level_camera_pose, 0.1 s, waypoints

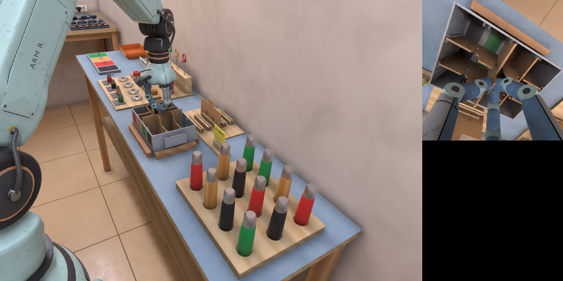R -133 435 801, 1 100 -3, -50 3 87, 0, tips 0 -9 146, 5 5 146, -6 5 145. Base. Camera 518, 3 57 82, 100 -5 0
R467609450501600497450503587000t500500500i500500500m500500500 B500500500

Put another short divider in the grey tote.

Rt500510495i491493494m511493493
